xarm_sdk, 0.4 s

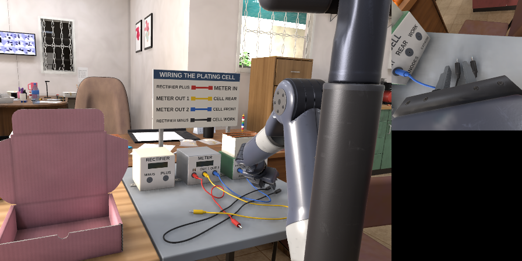R 558 -247 21, 37 -67 -64, -88 -48 0, 31. Base. Camera -258 402 396, 90 -39 -18, -39 -92 3
arm.set_servo_cartesian([558.2, -247.2, 21.0, 180.0, -50.2, -61.0])
arm.set_gripper_position(236)
base.move(0.0, 0.0, 0.0)

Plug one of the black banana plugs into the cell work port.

arm.set_servo_cartesian([558.2, -247.7, 15.9, 180.0, -50.3, -61.0])
base.move(-0.1, 0.0, 0.0)
